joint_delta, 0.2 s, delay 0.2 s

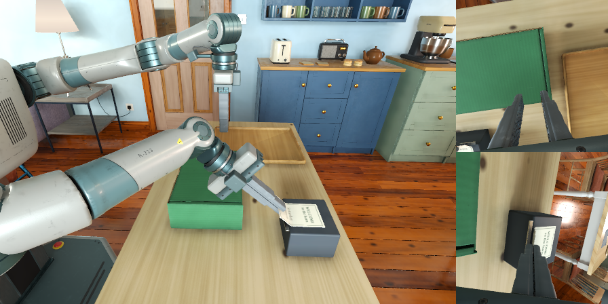R joints 89 27 -88 81 47 -65 154, 887 -148 99, 74 0 -67, 67 0 74, 0. L joints 101 12 -79 56 91 -106 46, 745 88 198, 0 0 -100, -1 100 0, 30. Torso joints 545. Base. Camera 784 -593 497, -3 87 -50, 100 4 1

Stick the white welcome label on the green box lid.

R502503501510501494503499 L500500500501500500501500 B500500500
